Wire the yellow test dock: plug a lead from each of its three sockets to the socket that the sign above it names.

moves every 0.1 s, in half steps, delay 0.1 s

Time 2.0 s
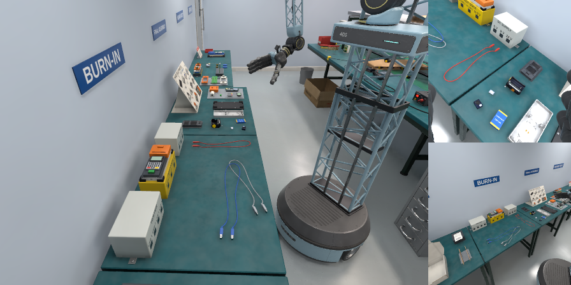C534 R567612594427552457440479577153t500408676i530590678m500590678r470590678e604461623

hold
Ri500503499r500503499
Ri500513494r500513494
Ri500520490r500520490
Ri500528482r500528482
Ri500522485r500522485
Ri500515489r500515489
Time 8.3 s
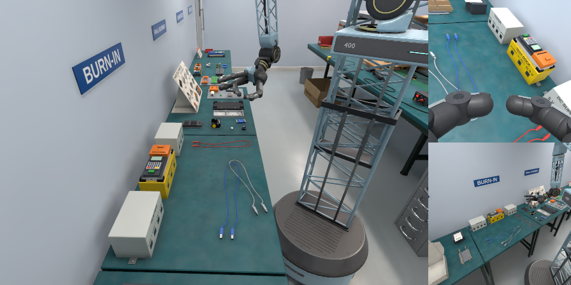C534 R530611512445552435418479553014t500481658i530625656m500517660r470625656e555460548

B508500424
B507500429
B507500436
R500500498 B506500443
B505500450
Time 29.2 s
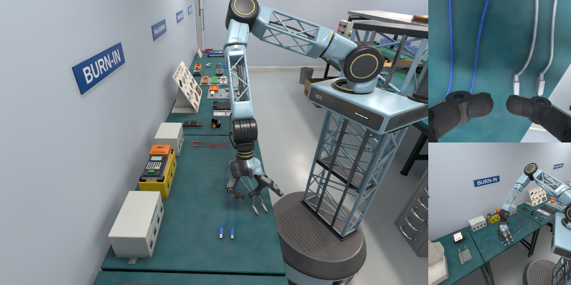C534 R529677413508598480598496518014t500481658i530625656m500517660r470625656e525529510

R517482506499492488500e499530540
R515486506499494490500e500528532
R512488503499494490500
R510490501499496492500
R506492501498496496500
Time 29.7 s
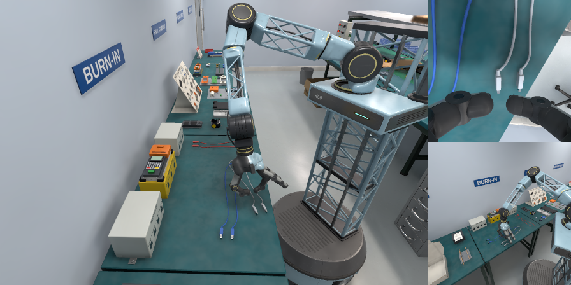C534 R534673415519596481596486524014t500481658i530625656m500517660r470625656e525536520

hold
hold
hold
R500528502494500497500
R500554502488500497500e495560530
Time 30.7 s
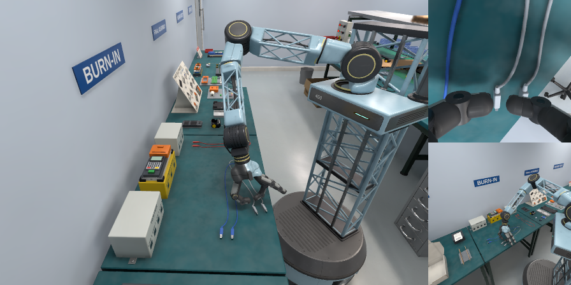C534 R535686415524593472595484528014t500481658i530625656m500517660r470625656e524553528

hold
hold
hold
hold
R500502498
R500504498
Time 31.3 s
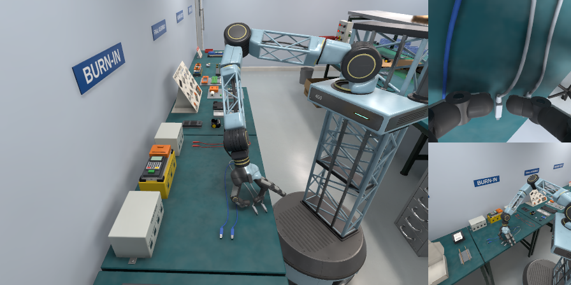C534 R535689415524593472595484528014t500481658i530625656m500517660r470625656e524554527

R500504496
R500504498
R500504496
R500504496
R502504496
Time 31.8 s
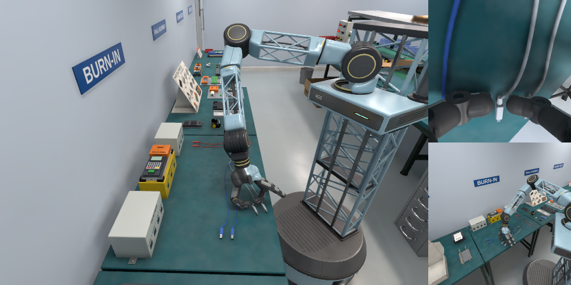C534 R535690415524593472595484528014t500481658i530625656m500517660r470625656e523555526

R502504498
R502504496
R500504496
R500504496
R500504496
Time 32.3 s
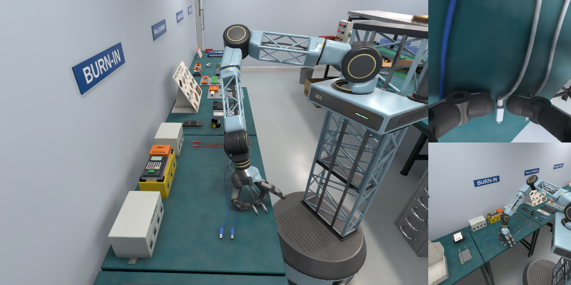C534 R535691414524593472595484528014t500481658i530625656m500517660r470625656e523555525

R500504496
R502506496
R500500500
Rt500499501
hold
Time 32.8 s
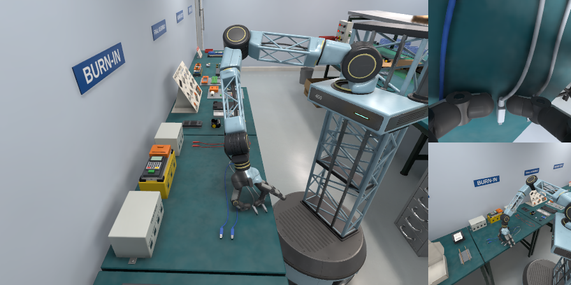C534 R535692413523593472595485528013t500481657i530625656m500517660r470625656e522556524

hold
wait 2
R502502500498500500500t500499501
R502504500t500501501m500498500
Rt500504500m500495500
hold
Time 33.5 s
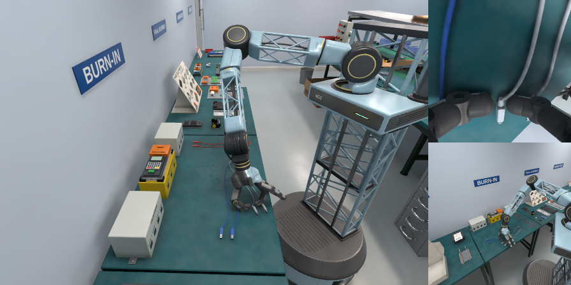C534 R535692413523593471595485528012t500481657i530625656m500517660r470625656e523556525

R502504500500500498500t500504500m500495500
Rt500503501m500495500
Rt500503501m500495500
Rt500498501m500495500
Rm500494499
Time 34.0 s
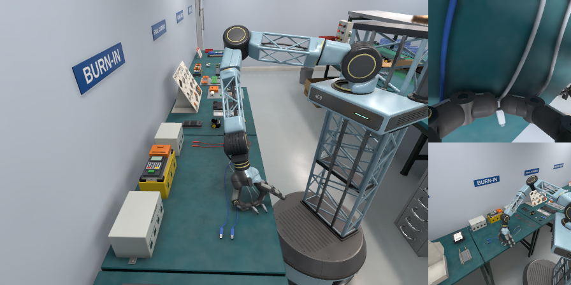C534 R535692413524593471595484528002t500485658i530625656m500511661r470625656e523556525

Rt500501499i500498502m500497498r500498502
Rt500503499i500494505m500497497r500494505
Ri500493506r500493506
R498504496504500502500i500492506m500497498r500492506
R495504491506498503500i500493505r500493505
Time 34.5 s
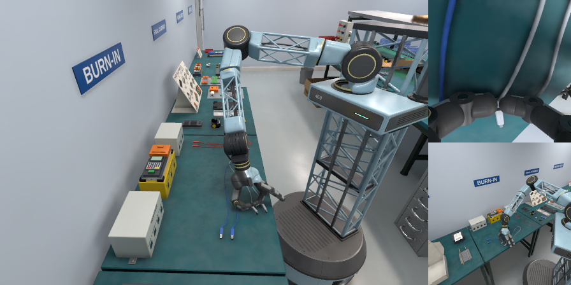C534 R535692413524593471595484528001t500485657i530620661m500509660r470620661e523556525

R491502487508498503500i500493505r500493505
R489502487510498503500
R490502485509498505500i500496503r500496503
R492502485509498505500
R493502487509498505500
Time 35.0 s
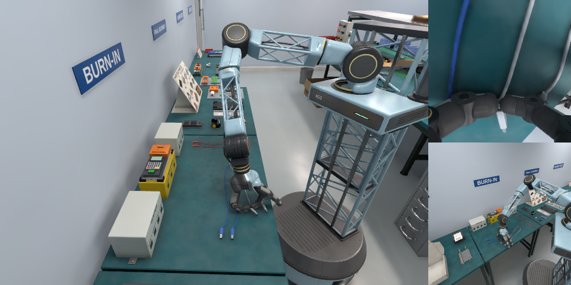C534 R533692411521595478595486528000t500486657i530611667m500510660r470611667e521553516

R491504487509500505500
R491504487509500505500
R489502487509498505500
R491502487509498505500
R492502485509498505500e496494465
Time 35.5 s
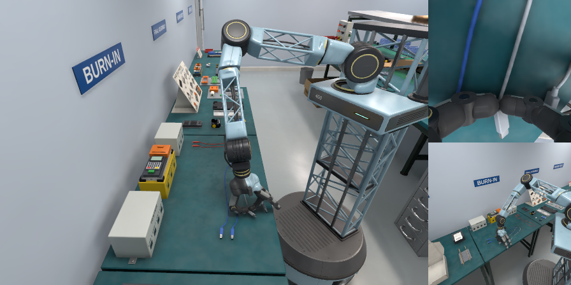C534 R530692408517598486595487528000t500487657i530610668m500509659r470610668e519549506

R491502487508500503500
R489504487506500503500
R489502487506500503500
R491502487506500503500
R491502487506500503500
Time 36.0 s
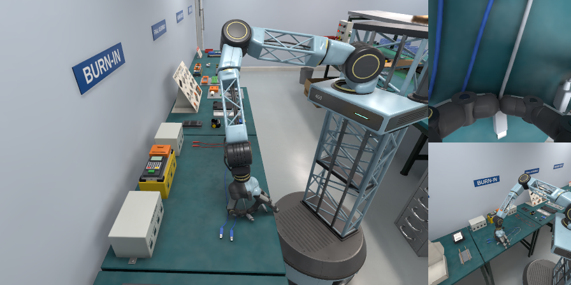C534 R528692405514599492595488528000t500487657i530610668m500509659r470610668e519548499

R489502487
R493496491502498500500
R496486496
R498476500
R500470500
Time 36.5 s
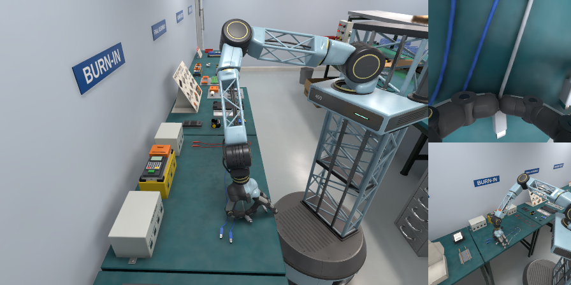C534 R527691403514599494595488528000t500487657i530610668m500509660r470610668e518547495

R500478500
hold
hold
hold
R487480509502504500500e502492516
R474460517502510498500
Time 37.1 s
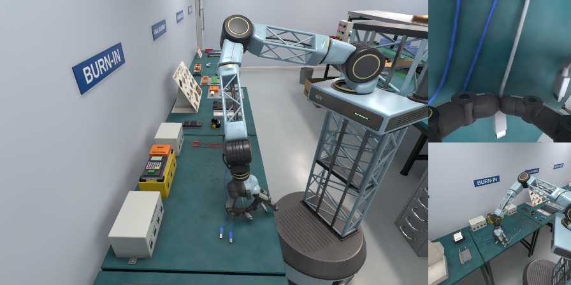C534 R527687403514599494595488528000t500487657i530610668m500509660r470610668e519544496

R463454522500520496500
R465462522501530494500
R467472520501536492500
R470478519501538492500i500499501m500497499r500499501
R469484521501538492500i500497502m500496498r500497502
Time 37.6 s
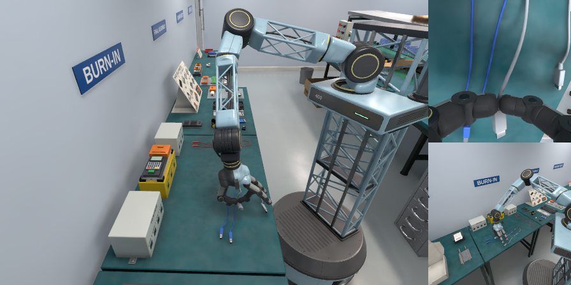C534 R519678408516598492598485509000t500487657i530610668m500509660r470610668e521539504

R467486520501538492500t500502499i500495503r500495503e506500535
R467490520501538492500i500494504m500495498r500494504
R467494522499536492500t500503499i500492504m500494497r500492504
R467496522499536492500i500492504r500492504
R467500522497538494500
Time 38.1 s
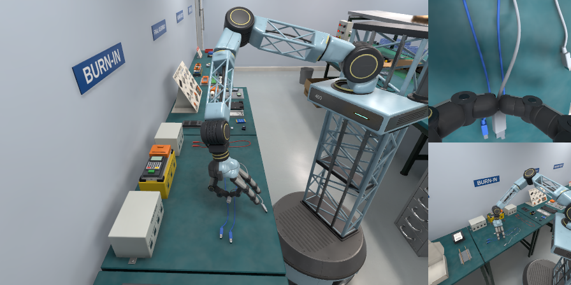C534 R511675413519597487595478476000t500486657i530604672m500508660r470604672e522539512

R467500522497538494500i500495503r500495503
R465502524497538494500i500496502r500496502e506510535
R465502524497536494500e506512535
R467502522497536494500e508510537
R467502522495536493500e508506533
